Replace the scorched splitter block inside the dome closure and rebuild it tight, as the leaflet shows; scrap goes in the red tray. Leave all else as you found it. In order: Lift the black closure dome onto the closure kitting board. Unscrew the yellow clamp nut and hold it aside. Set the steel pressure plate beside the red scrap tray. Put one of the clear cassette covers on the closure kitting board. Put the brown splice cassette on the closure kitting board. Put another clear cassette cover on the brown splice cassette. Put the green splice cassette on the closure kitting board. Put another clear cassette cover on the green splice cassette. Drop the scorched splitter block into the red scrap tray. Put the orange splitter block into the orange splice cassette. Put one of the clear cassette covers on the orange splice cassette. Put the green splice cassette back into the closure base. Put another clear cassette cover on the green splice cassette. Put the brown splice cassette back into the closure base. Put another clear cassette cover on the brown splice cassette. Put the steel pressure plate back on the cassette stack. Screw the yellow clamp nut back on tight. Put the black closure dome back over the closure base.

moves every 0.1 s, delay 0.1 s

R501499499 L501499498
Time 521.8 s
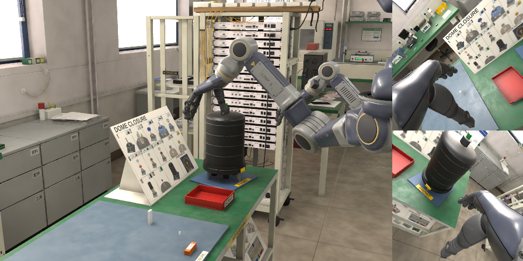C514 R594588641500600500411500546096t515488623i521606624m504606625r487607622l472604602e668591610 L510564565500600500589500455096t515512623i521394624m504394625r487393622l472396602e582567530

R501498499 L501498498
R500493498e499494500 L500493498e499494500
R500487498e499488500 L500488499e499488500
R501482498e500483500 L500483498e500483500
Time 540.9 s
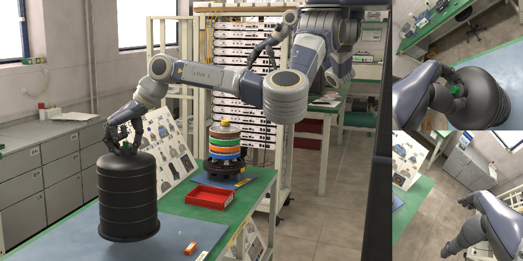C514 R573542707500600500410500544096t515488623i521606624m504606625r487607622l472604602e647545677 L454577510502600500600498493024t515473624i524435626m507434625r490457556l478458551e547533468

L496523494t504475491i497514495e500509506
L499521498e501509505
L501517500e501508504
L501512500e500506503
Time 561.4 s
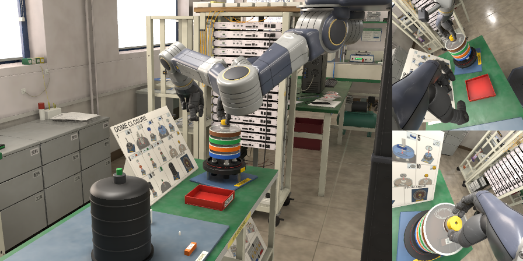C514 R529586649499600500481500598034t515522624i524572626m507572625r490540566l479539560e591535676 L503569574514599497477500403030t516484607i516422607m506456574r490460566l478461560e526531485

hold
hold
Rt500505500i500494500m500495500
hold
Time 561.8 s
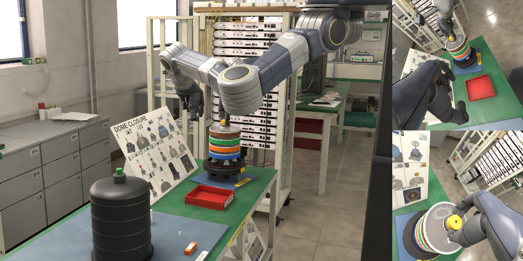C514 R530586649500600500485499599034t515522624i524571626m506571625r490540566l479539560e590535676 L504569574514599497477500403030t516484607i516422607m506456574r490460566l478461560e526531485

Ri500493500m500495500
Rt500499500i500498500m500499500
Rt501506499i499496499m500497499r500500499l500500499
Rt502513497i499493498m500494498r500500497l501500497
R501499499500495500500t502518495i498491497m499492497
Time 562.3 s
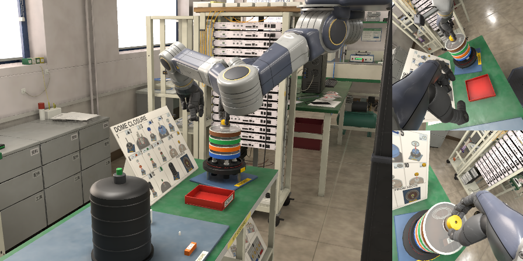C514 R530586649500600501484499599026t515526624i524566626m506567625r490540565l478539559e590535676 L503569574514599497477500403030t516484607i516422607m506456574r490460566l478461560e526531485

R501499500500475500500t502516495r500500497l501501497
R501499500499456500500t501517496i498489497m500491497r500500497l501500497e530479528
R501499500499449500500r500500497l500500498
R501499500500448500500r500500497l500500498e540469528
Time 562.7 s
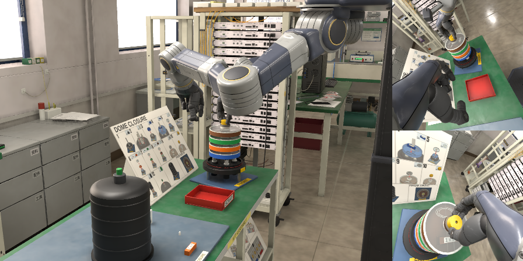C514 R530586649500600500442500582024t515527624i523566626m506566625r490540561l479539555e602527685 L503569573514599497477500403030t516484607i516422607m506456574r490460566l478461560e526531485

R501499500500447500500t501517495r500501497l500500498
R501500499500448500500e532460519
R502500499499454500500i499490497r500501498l500501498
R502500499499460500500e502452506
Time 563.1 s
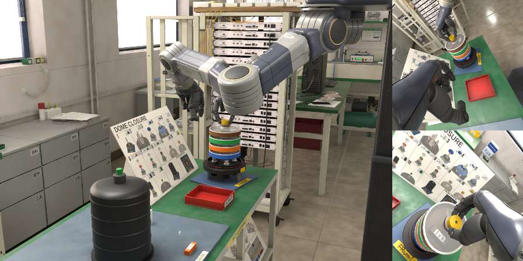C514 R530586649501600501401501516024t515527624i524566626m506566625r490541558l479539553e615510694 L504569574514599497477500403030t516484607i516422607m506456574r490460566l478461560e526531485

R502500499499465500500
R501499499499474500500r499501499l500501499
R501499500499482500500e486471495
R501499500500484500500e497496499
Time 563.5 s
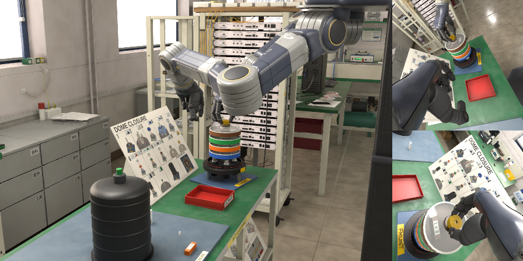C514 R530586649501600501405501469023t515527624i524566626m506566625r490542557l478541551e610491693 L503569574514599497477500403030t516484607i516422607m506456574r490460566l478461560e526531485

R500500500500483500500r500501499l500501500
R501499500500483500500
R501499500500481500500
R501500500500473500500
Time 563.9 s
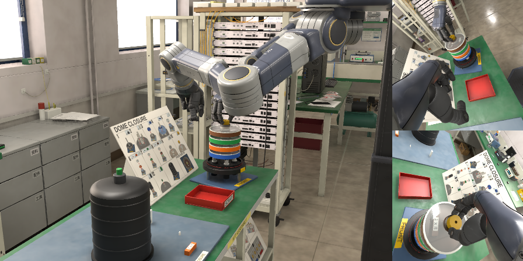C514 R530586649501600501415501447023t515527624i524565626m506566625r490543556l478542551e614501694 L504569574514599497477500403030t516484607i516422607m506456574r490460566l478461560e526531485

R501499500500466501500e498536497
R501499500500461501500
R501499500500455500500e470518490
R501499500500449500500
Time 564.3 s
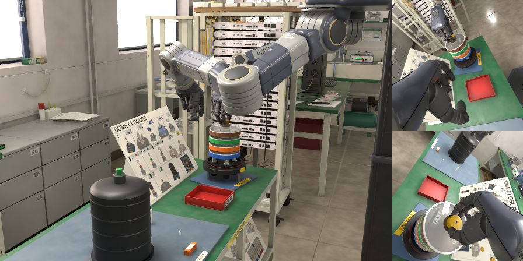C514 R530586649500600500455500411023t515527624i524565626m506566625r490543556l478542551e608514692 L504569574514599497477500403030t516484607i516422607m506456574r490460566l478461560e526531485

R500499500500447500500e449505480
R501499500501447500500
R501499499501447500500e447495472
R501499499501447500500
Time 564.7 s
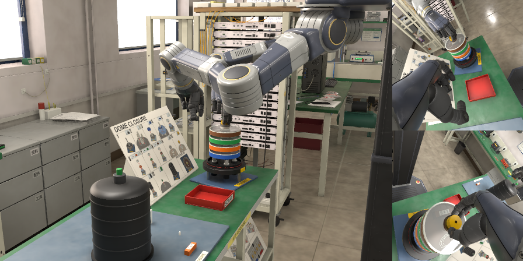C514 R530586649500600499532500405023t515527624i524565626m506566625r490543556l478542551e588514683 L503569574514599497477500403030t516484607i516422607m506456574r490460566l478461560e526531485

R501499500501446500500e456491468
R501499500501446500500
R501499499502447500500e470489472
R501499499502454500500
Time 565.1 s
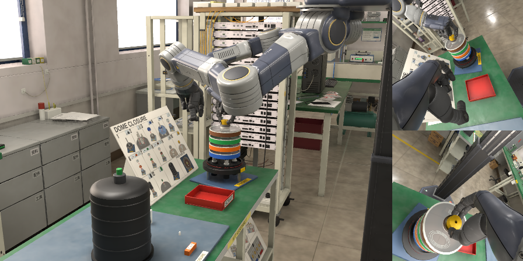C514 R530586649500600499591500458023t516527624i524565626m506566625r490543556l478542551e573510671 L503569574514599497477500403030t516484607i516422607m506456574r490460566l478461560e526531485

R500499500501473500500
hold
R501499500
hold
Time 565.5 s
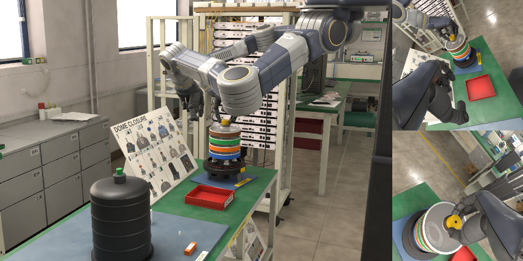C514 R530586649501600499600499491023t516527624i524566626m506565625r490543556l478542551e570509668 L504569574514599497477500403030t516484607i516422607m506456574r490460566l478461560e526531485

Rt498517495m500493497
Rt499511497i499493498m500495498
Rt500503500i500498500m500499500
Rt501499500i500501500m500501500
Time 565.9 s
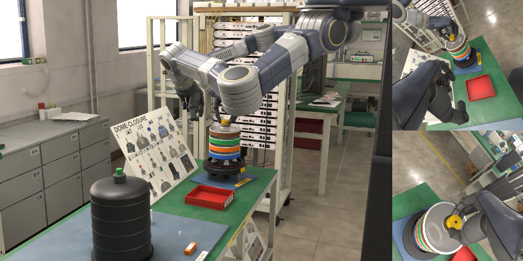C514 R530586649500600500600500491025t516526625i525567626m506567626r490543556l478542551e570509668 L503569574514599497477500403030t516484607i516422607m506456574r490460566l478461560e526531485

Rt501498500i500502500m500502500
Rt500497500i500503500m500503500
Rt500496500i500503500m500503500
Rt500498500
Rt500499500i499502500m500502500r500500503l501498502
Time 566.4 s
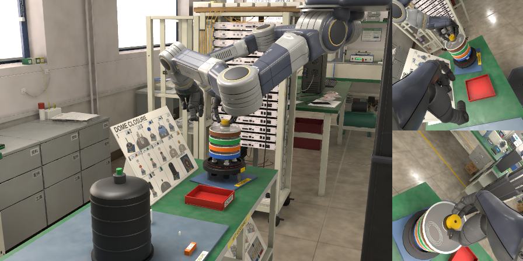C514 R530586649500600500600500491032t516523624i525570626m507570626r490543556l478542551e570509668 L503569573514599497477500403030t516484607i516422607m506456574r490460566l478461560e526531485

Rt499500500r500499504l500499503
Rr500498507l501498505
R502499500500506500500l500499504
R502500500500526500500r500500503l500500502e507506507
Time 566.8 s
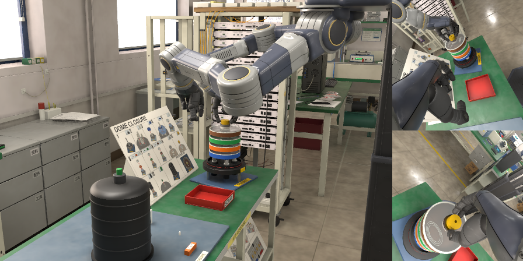C514 R530586649500600500599500490034t515522624i524572626m507572626r490541562l478540555e570509668 L503569573514599497477500403030t516484607i516422607m506456574r490460566l478461560e526531485

R502500500500545501500r500500502l500500502
R502499501500552501500r500500502e526508524
R502500501499553500500r500500502
R502499500499553500500r500500502l501500501e538506528
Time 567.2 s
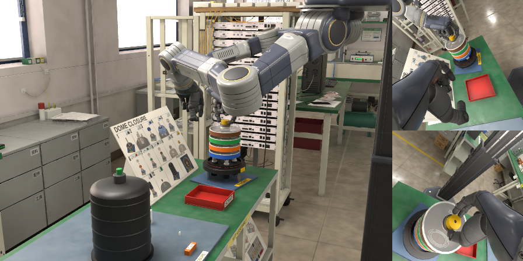C514 R530586649500600501572501430034t515522624i524572626m507572626r490541565l478540558e581513678 L503569574514599497477500403030t516484607i516422607m506456574r490460566l478461560e526531485

R502499500500553501500
R502499500500553501500l500500501e547505526
R501499499500553501500
R501499499500553501500e547496518
